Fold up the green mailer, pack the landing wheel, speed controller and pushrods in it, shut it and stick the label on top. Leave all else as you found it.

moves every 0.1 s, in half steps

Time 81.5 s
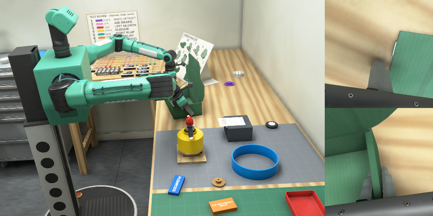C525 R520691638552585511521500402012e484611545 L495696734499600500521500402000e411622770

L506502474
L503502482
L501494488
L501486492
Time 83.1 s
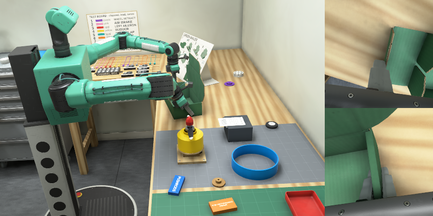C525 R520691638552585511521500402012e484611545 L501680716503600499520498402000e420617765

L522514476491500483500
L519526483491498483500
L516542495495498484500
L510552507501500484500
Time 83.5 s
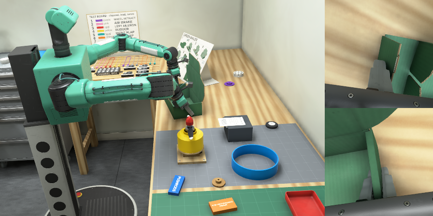C525 R520691638552585511521500402012e484611545 L505687714515599495521492403000e418620766

L503526508503500486500
L500490504501498486500
L503464492493498481500
L503448480486498479500
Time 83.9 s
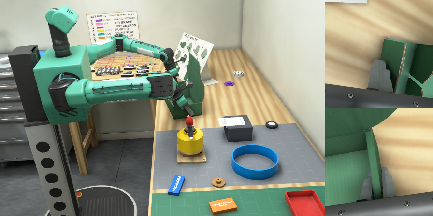C525 R520691638552585511521500402012e484611545 L505684714528596493521487403000e413622769

L504450476482496477500
L504460472480496474520e467494516
L507470462480496474500
L510478451480494474531
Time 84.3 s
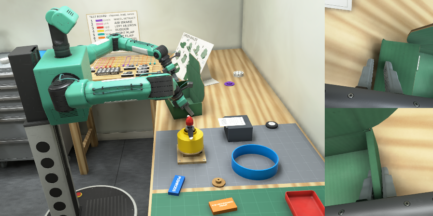C525 R520691638552585511521500402012e484611545 L506676708546587481520469407029e406621772

L510490441480492474500
L511498439480492476500
L508502450481496483500
L507506466487496489500
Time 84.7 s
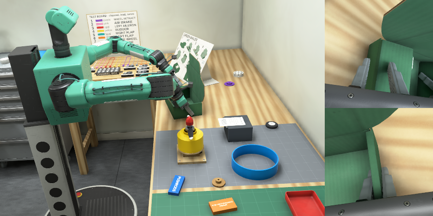C525 R520691638552585511521500402012e484611545 L508675696560575472518453414033e405625772

L504506474498498496500
L504508476510500501500
L504514478522500506500
L503520482531500508509
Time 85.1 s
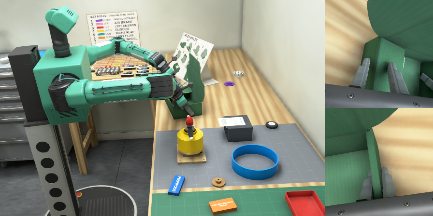C525 R520691638552585511521500402012e484611545 L509677691560577480519461410034e410626770

L503526488535500509500
L502530494535500509500e554492470
L502534500535500509500e555492466
L500536504533500508494e549500467
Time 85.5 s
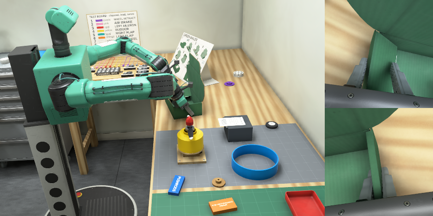C525 R520691638552585511521500402012e484611545 L510684690555583501520487403042e422625764

L500538504528500506500e538508473
L500538506522500504496e528508480
L498526506
L498512506504498502495
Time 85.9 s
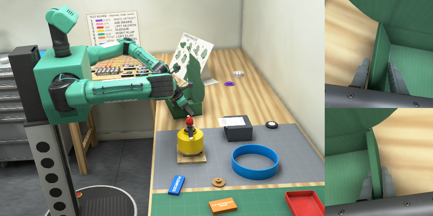C525 R520691638552585511520500402012e484611545 L509690691553584511520500402030e427626760

L497504510
L499500512500500500488
L499498514
L499496512
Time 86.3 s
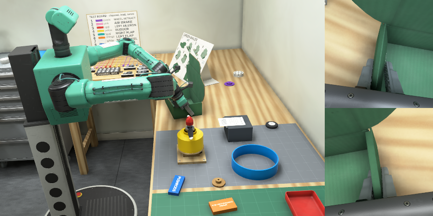C525 R520691638552585511520500402012e484611546 L509690692553584511520500402021e426626760

hold
L499496508502498500490
L502496506502498500490
L502496502502500500492
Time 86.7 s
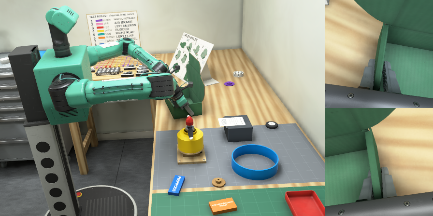C525 R520691638552585510520500402012e484611546 L509690693553584511521500402013e426626761

L502496502502500498492
L502496500500500498494
L502496500500500500494
L500498500502500500495
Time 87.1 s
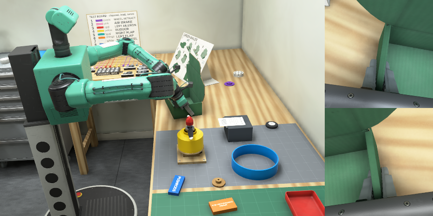C525 R520691638552585510520500402012e484611546 L509690694553584511520500402010e426626761

L500498498
hold
hold
hold
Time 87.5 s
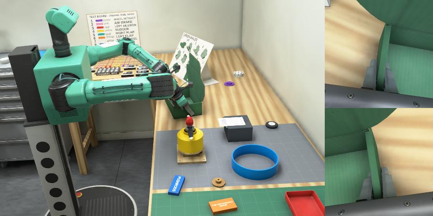C525 R520691638552585510520500402012e484611545 L509690694553584511520501402009e426626761

hold
hold
hold
hold
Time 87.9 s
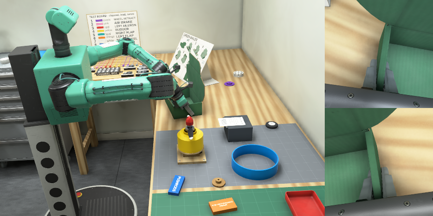C525 R520691638552585510520500402012e484611545 L509690694553584512520501402009e426626761

hold
hold
L500502498500498500505
L500508498
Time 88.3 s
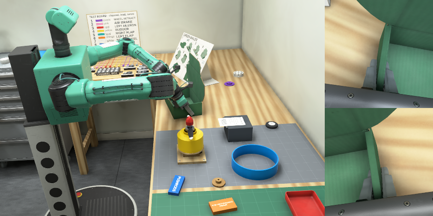C525 R520691638552585510520500402012e484611545 L509690694553584511520500402009e426626761

L500514498
L500522498
L500534498500500500500
L500542498
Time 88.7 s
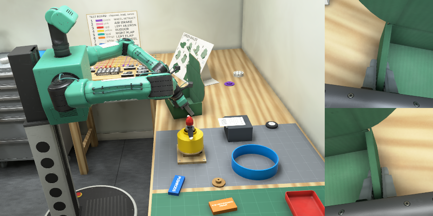C525 R520691638552585510520500402012e484611546 L509692694552584511521500402009e426627761

L500548498
L502550498
L502550500
L502552500
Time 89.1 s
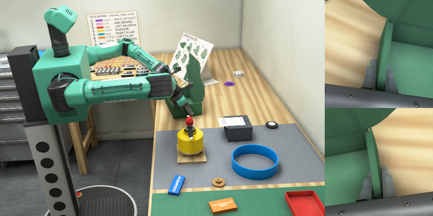C525 R520691638552585510520500402012e484611546 L508693694550586511521500402010e426627760

L504552500
L504552500
hold
L504552500503500490510
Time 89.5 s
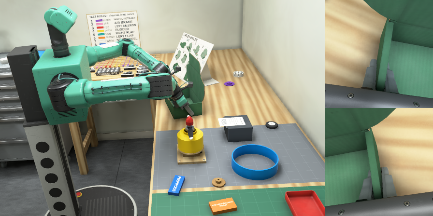C525 R520691638552585510520500402012e484611546 L508693694550586511521500402009e426628760

hold
L504550500
Le502518496
L506546502
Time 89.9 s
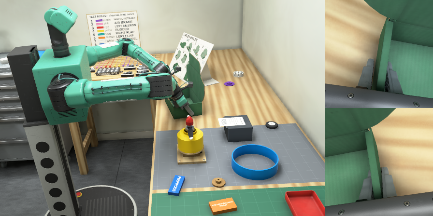C525 R520691638552585510520500402012e484611546 L508693693549587509520499402019e426627760

L506534502507498490492
L506520502
L506510500505498488500
L506502500
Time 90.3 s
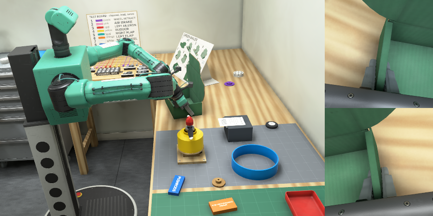C525 R520691638552585510520500402012e484611546 L508693693550586510520499402012e426626760

L504502500
hold
hold
hold
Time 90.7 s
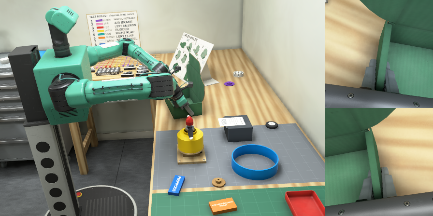C525 R520691638552585510520500402012e484611546 L509692694552585511520500402011e426627761

R502512496500500494514 L502510500502498496514
R502502496 L500506500
R502472496 L500476498
R500434498 L500438498
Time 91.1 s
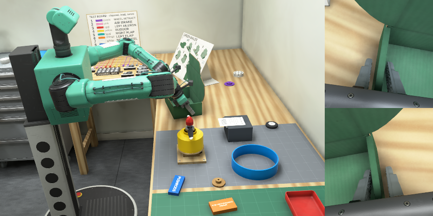C525 R521687638553584510520499402026e484609545 L510688694552584511521500402025e426626761

R496404500 L498404498e500456502
R492398493500500500513 L494400506500500498494e493452508
R481420464500500506500 L491432541502498496500
R469448434499502514512 L490472581502496494493
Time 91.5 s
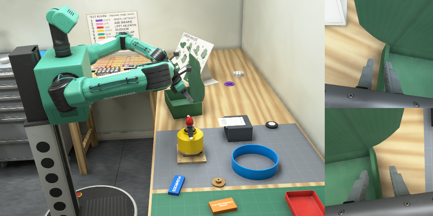C525 R518668633551586510520500402048e481598539 L508671700554583513522501402013e422618764

R464460419497502516500 L489486599502496494500
R462460417497502516512 L487488599502496494495
R462460415497504516500 L487488599503496492500e429498533
R462462417497504518512 L489486599503496492494
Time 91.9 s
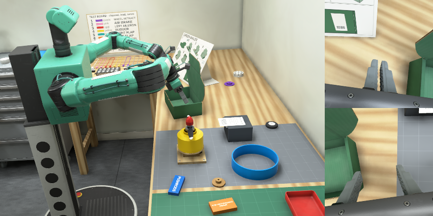C525 R510658615540591507518500402072e475592522 L506668723558580516525501403000e404618773

R462460417497502518500 L489486599503496492500
R462462417497502518500 L487488597502496494500
R462460417497502516500e455488428 L487486599502494494500
R462460417497504516500e453488432 L487486599503494492500e443498512
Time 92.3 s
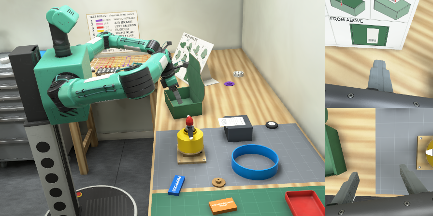C525 R502650597529596505516500401075e466589505 L504666746561577519528501404000e389618778

R462458417497504518500e453494434 L487484597503496492500e447496510
R462458417497502518500e452498438 L489484599503496492500e451498506
R466462421497502516500e454502444 L489486599503496492500
R469468432497502514500e459504453 L487486599503496492500
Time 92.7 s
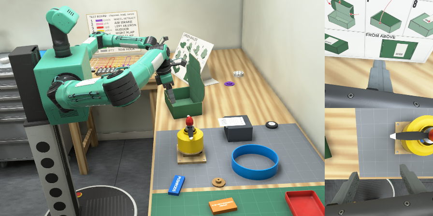C525 R494641580518598502515500401075e455588491 L501663768565573522531501405000e376618779

R477478454499502510500 L487486599503494492500
R488488475500502506500 L489486599502494494500
L489486599504496494500
L489486597503496492500
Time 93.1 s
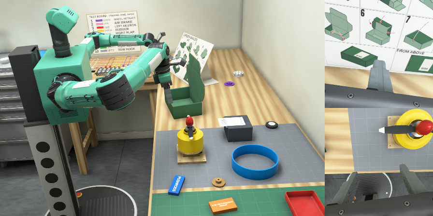C525 R492639575514599502514500401075e451589487 L499660791568569526534501406000e369618780

L487486599503494492500
L487482599503496492500
L487482599503496492500
L487486599503494492500
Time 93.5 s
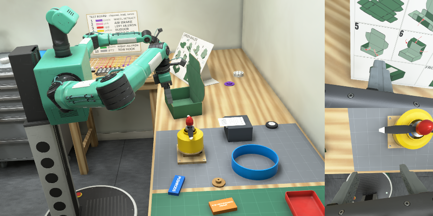C525 R492639575514599502514500401075e451589487 L497657814571564529538500407000e366618780

L491492598502496494500
L495500596502496496500
L501514588e538500501
L508522575502500498500e546500501
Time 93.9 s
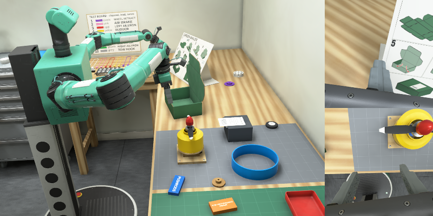C525 R492639575514599502514500401075e451589487 L496659835572562531539500408000e370619780

L508516549502500498500e536502499
L503506520e522502500
L500500504
hold
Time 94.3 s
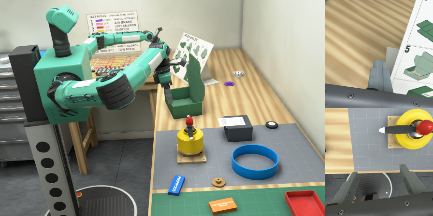C525 R492639575514599502514500401075e451589487 L497661840572562531539501408000e375619780

hold
hold
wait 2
R496498496 L496494496
R496498494
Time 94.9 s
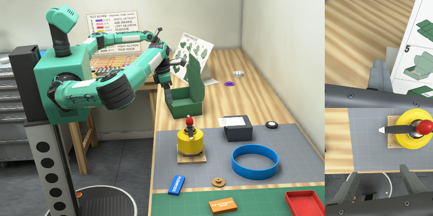C525 R492639575514599502514500401075e451589487 L497661840572562531540501408000e375619780

hold
hold
hold
L524516502
L548534502
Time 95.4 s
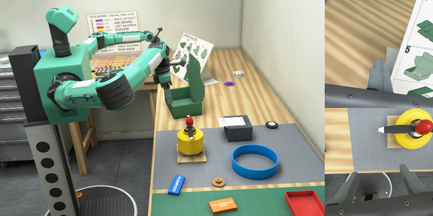C525 R492638575514599502514500401075e451589486 L499662840572562531540501408000e377619779

L549530492
L532516480
L518502471
L512496467
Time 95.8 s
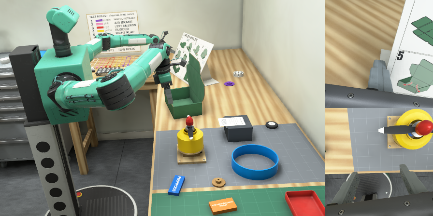C525 R492639575514599502514500401075e451589486 L508668837572562531540501408000e385621778

L511494463
L513494463
L510494467
L506494472
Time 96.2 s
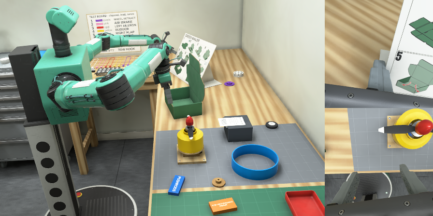C525 R492639575514599502514500401075e451589486 L511667830572562532540501408000e385620778

L495492486
L484488495
L465472491
L449456478500500500521
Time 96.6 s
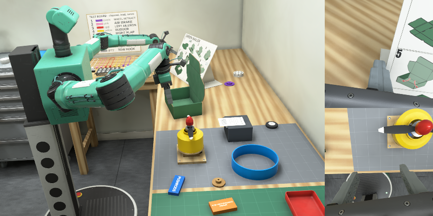C525 R492639575514599502514500401075e451589486 L507665828572562531540501408000e380620779

L447446452
L455448426500500502539
L460458411498502506500
L463470403495504512522
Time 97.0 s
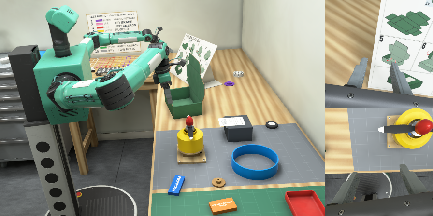C525 R492639575514599502514500401075e451589486 L497654814571563531539501408042e366618780

L465480401495506518500
L465488399494508522522
L464492397494508522500
L462494395492508523500
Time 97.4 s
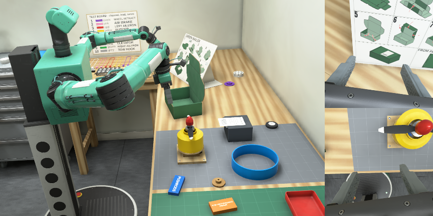C525 R492639575514599502514500401075e451589486 L489651792562574525535503406084e362617780

L464492395492508523500
L464492395492508523500
L464492395492508523500
L464492395492508523500
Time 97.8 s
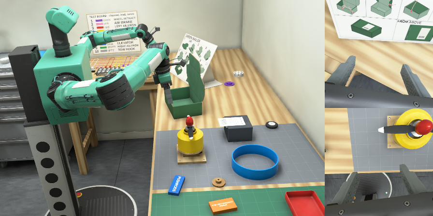C525 R492639575514599502514500401075e451589486 L481650769550585518529503404084e363617780

Re502502502 L464492395492508523500e534486501
L462492395492508523500
L462490395494508524500
L462492395492510525500
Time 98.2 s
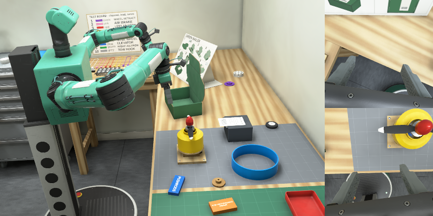C525 R492639575514599502514500401075e451589486 L473648747536593512523503403084e370614780

L462492395492508523500
L462490397492508523500
L465490403492508523500
L468492413495506520500e557476490
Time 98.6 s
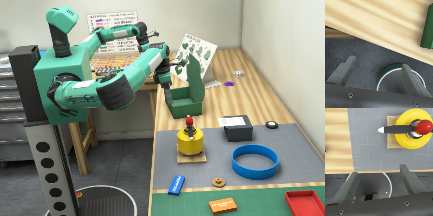C525 R492639575514599502514500401075e451589486 L465646725520598505517501401084e382611779

L478494442495504514500
L488496471
L493498489498502502500
hold
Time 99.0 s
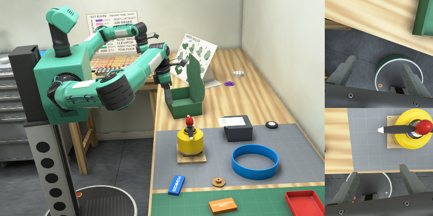C525 R492639575514599502514500401075e451589486 L462646717514599502515500401084e387609778

hold
hold
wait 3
L498500500
hold
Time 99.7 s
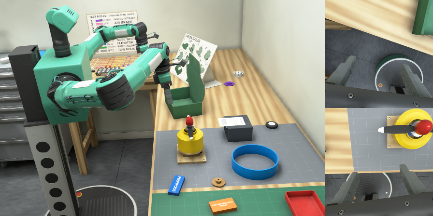C525 R492639575514599502514500401075e451589486 L462646717514599502514500401084e387609778

hold
hold
B503500502
B513500509
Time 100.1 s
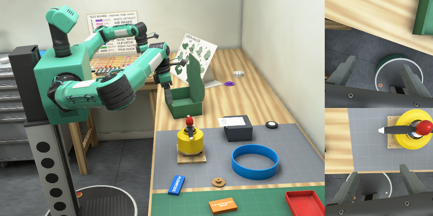C525 R492638575514599502514500401075e451589487 L462646718514599502515500401084e387609778

B526501518
B538502526
L508504503500500502500 B546503532
B549503534
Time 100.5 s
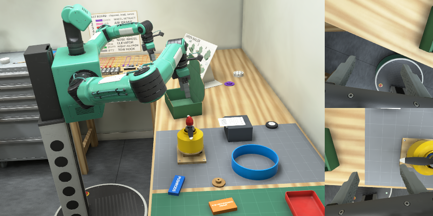C525 R514639591514599503523500403075e476589497 L471646730513599504523500403084e390609782

B547502533
B541502529
L492494497 B532502523
B520501514
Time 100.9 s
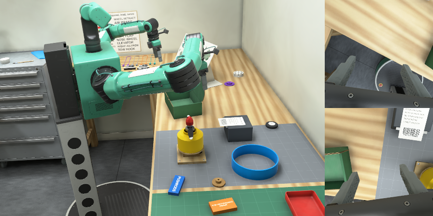C525 R532639607513599504531500405075e504589512 L478646742512599504531500405084e393609788

hold
hold
R531514488500502500503 B500500500
R575534488500504500505
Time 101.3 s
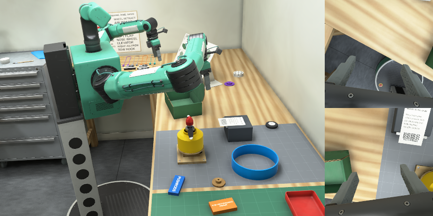C525 R536640606514599504530500405080e507590513 L476645742513599505532500405084e393609789

R595546491
R591542489500502500500
R583536486500504498500e515514515
R579536484500504498504e517512519
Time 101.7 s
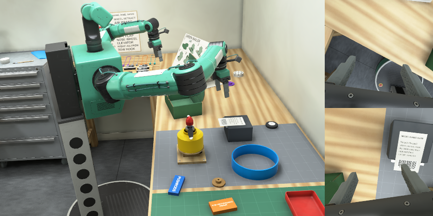C525 R557650604513599504528500404084e511595516 L478646743513599505532500405084e393609789

R581536486500504498500e518518521
R587540486500504500500e522520528
R587538486500504500500e524516534
R585536486500504498500
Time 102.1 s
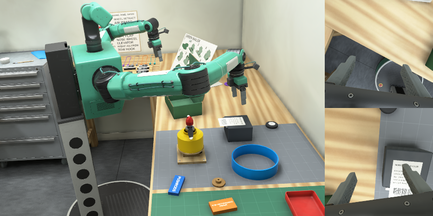C525 R577659601513599503525500403084e515598522 L478646743513599505532500405084e393609789

R583538486
R583536488500504498500
R585536488
R585536488500504498500
